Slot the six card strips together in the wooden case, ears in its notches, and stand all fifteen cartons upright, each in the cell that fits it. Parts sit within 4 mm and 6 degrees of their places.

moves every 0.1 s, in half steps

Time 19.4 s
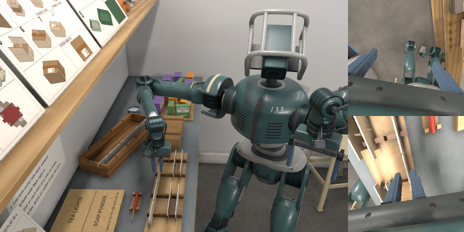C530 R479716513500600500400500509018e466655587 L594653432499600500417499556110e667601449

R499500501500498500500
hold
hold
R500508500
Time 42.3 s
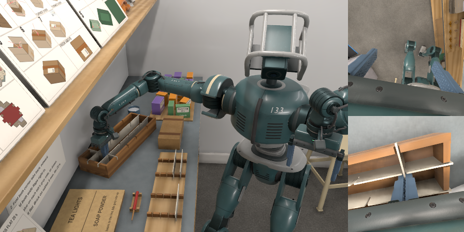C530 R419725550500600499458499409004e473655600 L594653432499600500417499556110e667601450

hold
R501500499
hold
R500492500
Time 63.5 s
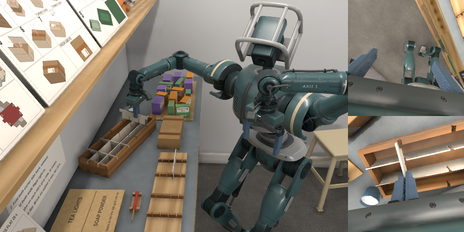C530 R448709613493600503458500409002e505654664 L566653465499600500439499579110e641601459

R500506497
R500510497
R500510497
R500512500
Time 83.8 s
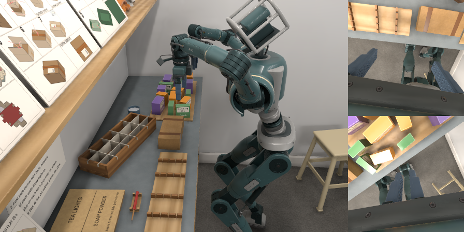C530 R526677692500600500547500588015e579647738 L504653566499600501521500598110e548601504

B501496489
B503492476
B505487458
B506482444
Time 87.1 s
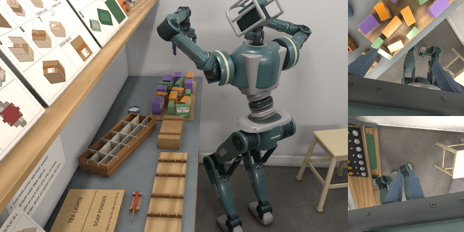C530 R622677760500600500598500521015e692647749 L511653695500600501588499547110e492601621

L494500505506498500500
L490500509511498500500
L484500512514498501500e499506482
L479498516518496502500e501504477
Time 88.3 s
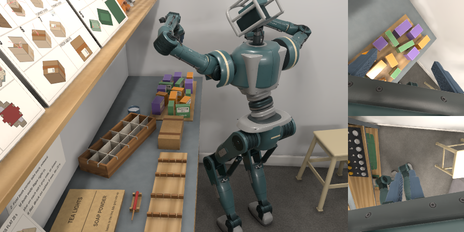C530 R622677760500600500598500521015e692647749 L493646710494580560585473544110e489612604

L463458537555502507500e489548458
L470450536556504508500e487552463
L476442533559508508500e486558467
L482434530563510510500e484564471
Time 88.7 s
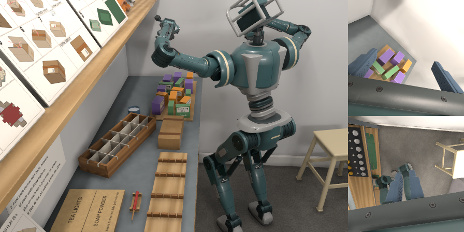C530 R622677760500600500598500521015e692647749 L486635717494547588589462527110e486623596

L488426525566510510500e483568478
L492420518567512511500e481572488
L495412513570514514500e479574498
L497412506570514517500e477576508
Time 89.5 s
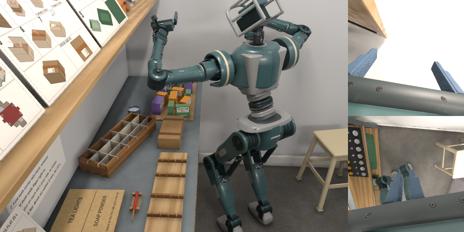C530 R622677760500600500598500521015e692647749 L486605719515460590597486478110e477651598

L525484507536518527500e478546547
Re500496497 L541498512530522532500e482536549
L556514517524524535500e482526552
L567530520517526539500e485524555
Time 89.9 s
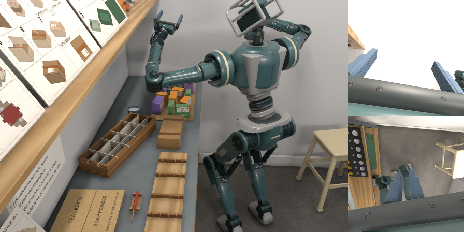C530 R622677760501600500598499521015e692647749 L496606722540449576591515462110e473659608

L575546523512530543500e486518559
L582564528505532547500
L588578528499532550500
L587590526495532554500
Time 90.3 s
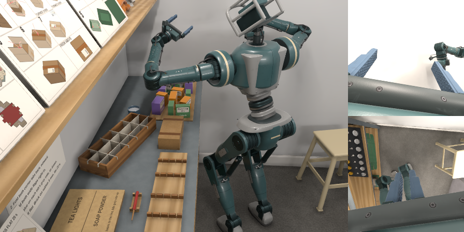C530 R622677760500600500598499521015e692647749 L514620728572467562569545444110e471662621

L580602525491532555500
L568612521485530557500
L557620518482528560500e498474554
L542622513479524563500e501472554
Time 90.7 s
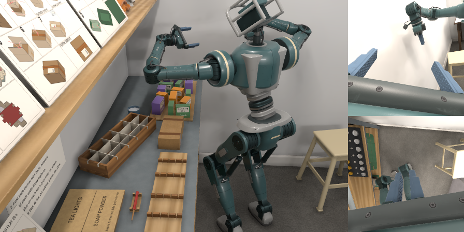C530 R622677760501600500598499521015e692647749 L528644732589508545532560426110e470660634

L524622511476520563500e502470552
L505618509473518563500
L488612505473514563500
L473600503475510561500
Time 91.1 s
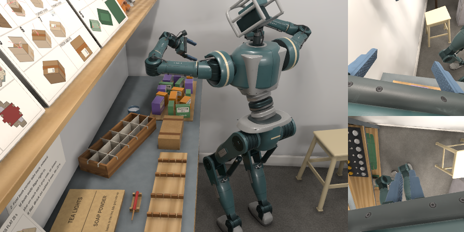C530 R622677760500600500598500521015e692647749 L528669734579555528496550414110e471654645

L459588502476506560500
L448576502478504558500
L441562500478500556500
L436548499479498554500e512462527
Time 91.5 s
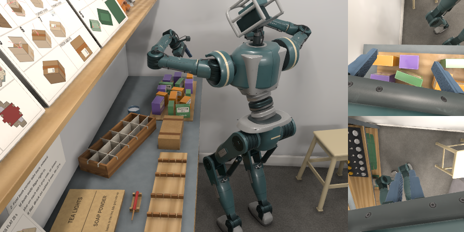C530 R622677760500600500598499521015e692647749 L517684734550586514477529407110e473648653

L435534497484496550500e512462525
L436524496485496546500e511468517
L439516496486494540500
L445508499489494535500
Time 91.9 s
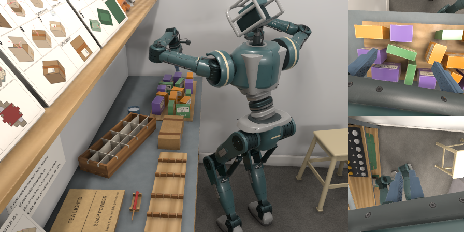C530 R622677760500600500598499521015e692647749 L503689733519598505475510404110e476641657

L453502499492494529500
L460500498493496525500
L469496499495496521500
L479498498497498514500
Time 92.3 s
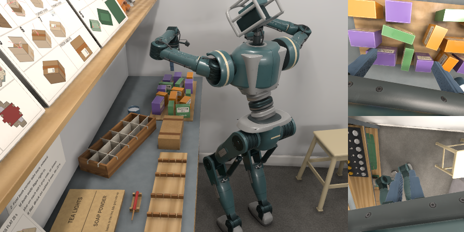C530 R622677760500600500598500521015e692647749 L496689733502600501477501403110e477638660

L489498500498498507500
hold
L500500500
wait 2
L494508500500500500492
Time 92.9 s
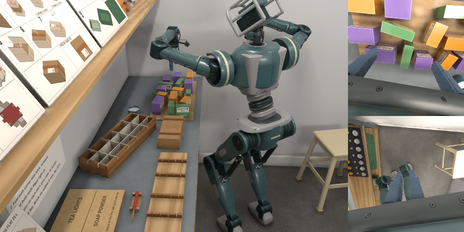C530 R622677760500600500598500521015e692647749 L495689733500600500477500403110e477637660

L487520501500500500466
L476538503
L466554504500500500460
L462560503499502501461
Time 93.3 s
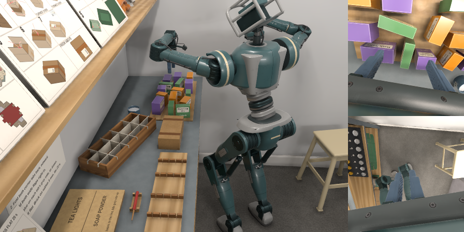C530 R622677760500600500598500521015e692647749 L490696733500600500477500403081e477641660

L462558503501502501461
L472544502501500501500
L482528501
L491512502
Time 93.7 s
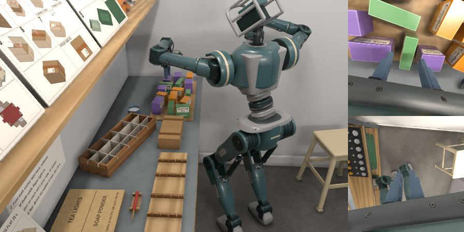C530 R622677760500600500598500521015e692647749 L484706734500600500477500403045e476645660

hold
hold
hold
L497508497500500500496
L496520496
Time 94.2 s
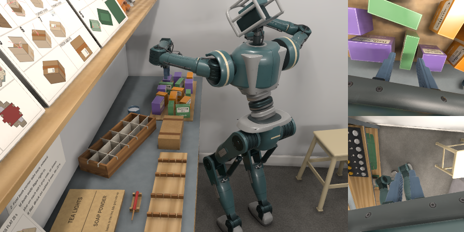C530 R622677760500600500598500521015e692647749 L483707734499600500477500403041e476646659

L493538493499498499500
L492548491
L492546494501498499500e497512497
L497538497
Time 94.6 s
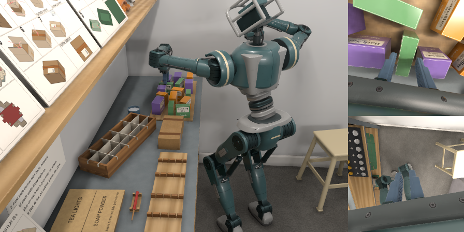C530 R622677760500600500598500521015e692647749 L481716732500600500478500402038e475649659

L500526500
L500516500
L500506500
L500502500500500500482
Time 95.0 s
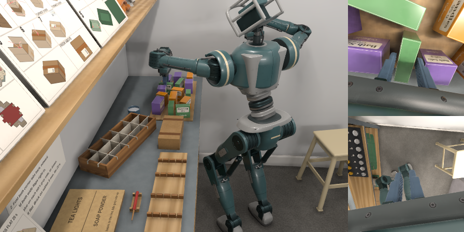C530 R622677760500600500598499521015e692647749 L481720732500600500478500402038e475650659

hold
hold
hold
L501498499
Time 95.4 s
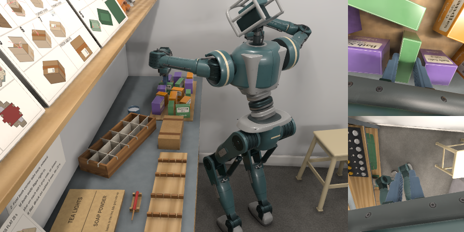C530 R622677760500600500598500521015e692647749 L481720732500600500478500402029e475650659

L500488500
L500470500
L500444500
L499420499
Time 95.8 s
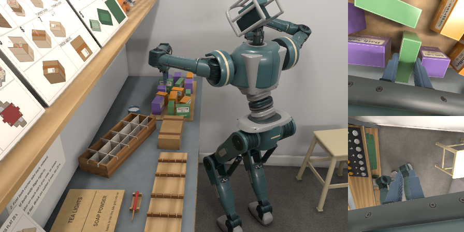C530 R622677760500600500598499521015e692647749 L481711732500600500478500402028e475648658

L496406490499502501500
L491408473499508501500
L480434437500518500500
L470466402500528500500
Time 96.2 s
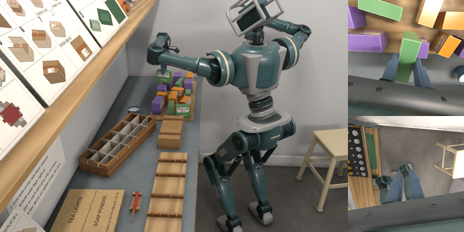C530 R622677760500600500598500521015e692647749 L479695723500600500469500405028e473642651

L465488382499534499500
L464496378499536499500
L463500377499536499500
L463500377500536500500
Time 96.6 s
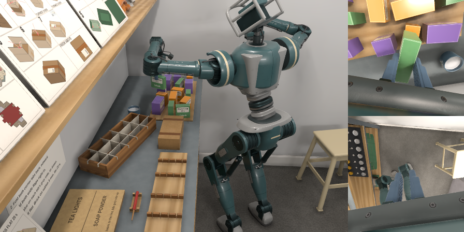C530 R622677760500600500598500521015e692647749 L471694697500600500446501416028e471646625

L463500377499536501500
L463500377499536501500
L463500377499536499500
L461500378499536499500
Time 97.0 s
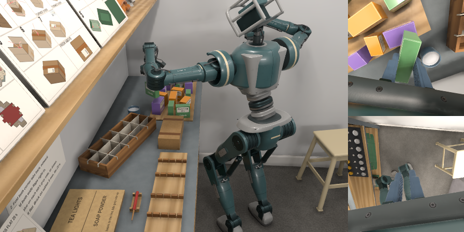C530 R622677760500600500598500521015e692647749 L463694670500600501425501433028e476653601

L461500378499536501500e549542412
L463500377499536501500e553546419
L464502378497536500500e556534425
L461502378499536499500e558510430
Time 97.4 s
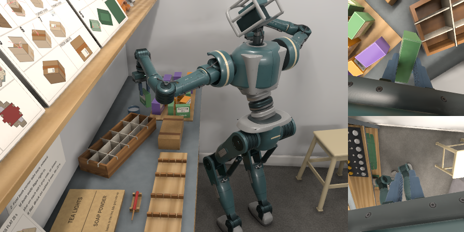C530 R622677760500600500598500521015e692647749 L455694645500600500410500455028e487661583

L463500377499538499500e559484435
L463500377499536501500e562464438
L463500377499536501500e559452446
Re500500500 L461498378499536501500e553460460
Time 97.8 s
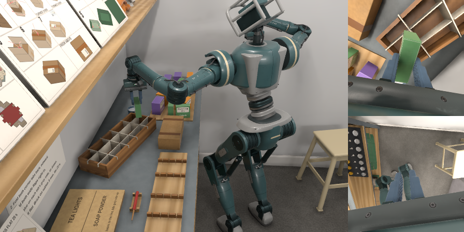C530 R622677760500600500598500521015e692647749 L447694618500600500402500481028e500655570

L461498378500536500500e545466469
L464500378500536500500e536474477
L464498378499538501500
L463500377499538501500
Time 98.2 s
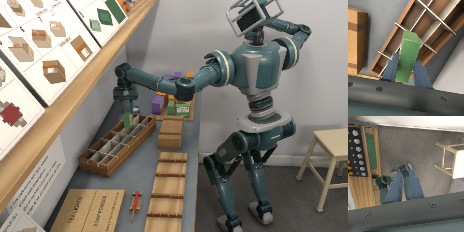C530 R622677760500600500598500521015e692647749 L440694592500600501400500508028e508650564

L461500378497536500500
L463500380497536500500
L465502385500534500500e480502510
L468508397500532500500e478506515
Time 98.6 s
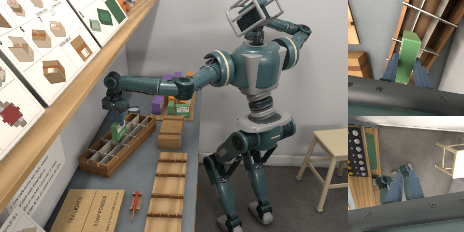C530 R622677760500600500598500521015e692647749 L432694567500600501405500532029e507649565

L476524424497524500500e480508513
L485538451497516500500e480512510
L490536477
L496526493
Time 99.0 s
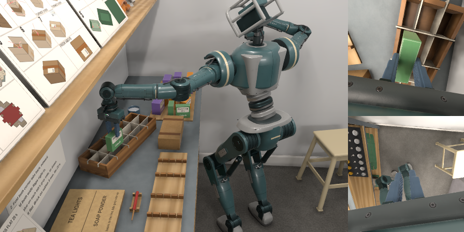C530 R622677760500600500598499521015e692647749 L429701557500600500409500541029e503651567

L499512501
L501504501500502500500
hold
L500500500500500500500
hold
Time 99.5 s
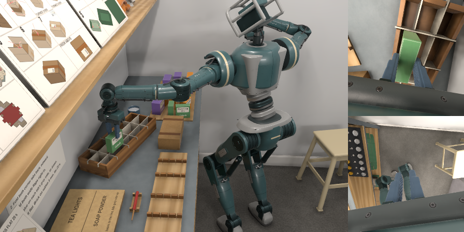C530 R622677760500600500598500521015e692647749 L429702557500600500409500542029e503652567

L507504499
L514508498501498501500
L511512498
L504516499
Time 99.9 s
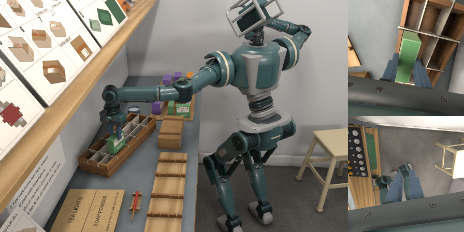C530 R622677760500600500598500521015e692647749 L431704557499600500409499541028e506652566

L501516501
L500512500
L500506500
hold
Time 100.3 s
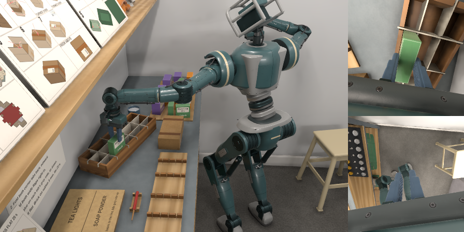C530 R622677760500600500598500521015e692647749 L431707557500600500409499541029e506653566

hold
hold
L500508500
L500518500
L500528500
